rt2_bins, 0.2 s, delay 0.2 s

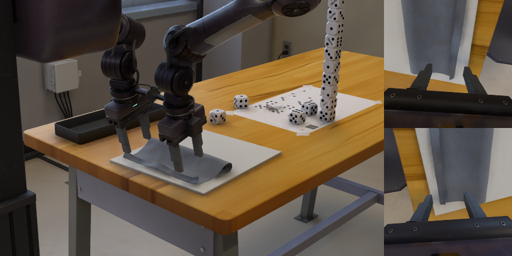R 356 -89 63, 24 1 -97, 97 -1 24, 60. L 357 79 63, 24 -1 -97, -97 2 -24, 60. Base. Camera -675 -971 625, 72 61 -34, 65 -76 1

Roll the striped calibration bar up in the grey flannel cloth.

0 158 132 128 131 146 130 115 158 124 128 124 146 128 116 128 128 128
